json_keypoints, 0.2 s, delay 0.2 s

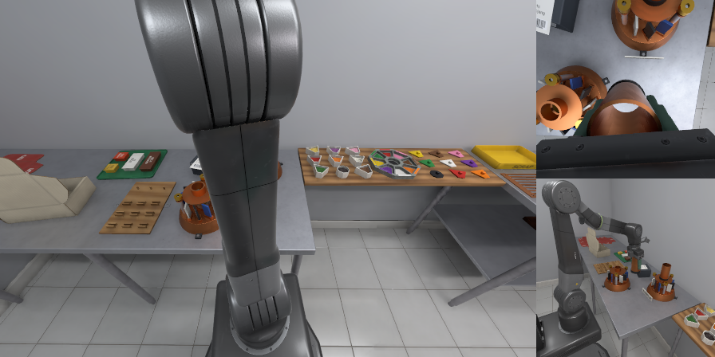R 474 22 243, 18 0 -98, 2 -100 1, 59. Base. Head -6 42. Camera -86 -8 646, 74 -7 -67, -10 -99 0
{"arm": {"points": [452.3, 22.6, 361.5, 472.9, 61.3, 243.0, 474.2, -17.3, 243.7]}, "base": [0.0, 0.0, 0.000], "head": [-0.101, 0.738]}

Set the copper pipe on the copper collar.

{"arm": {"points": [429.6, 133.9, 373.2, 449.9, 169.2, 255.0, 451.2, 98.9, 255.1]}, "base": [-0.1, 0.1, 0.000]}
